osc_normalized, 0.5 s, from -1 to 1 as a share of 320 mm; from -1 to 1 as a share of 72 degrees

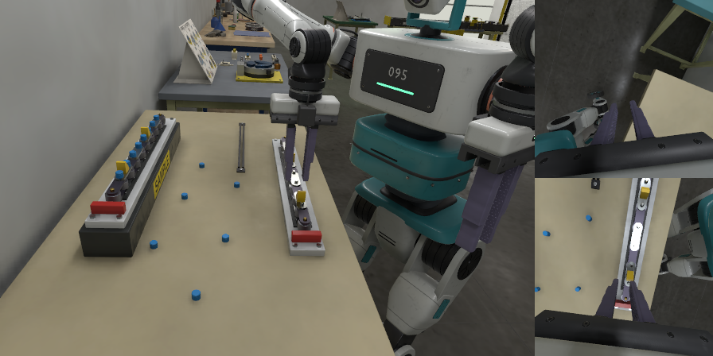R 373 -28 118, 1 0 -100, -87 49 -1, 25. L 354 340 187, 0 0 -100, 100 0 0, 29. Base. Camera 832 528 479, -50 -73 -46, -84 54 5

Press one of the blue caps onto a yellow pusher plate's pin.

[0.394, -0.003, -0.105, 0.004, 0.002, -0.008, 0.47, 0.000, 0.000, 0.000, 0.000, 0.000, 0.000, 0.55, 0.000, 0.000, 0.000]
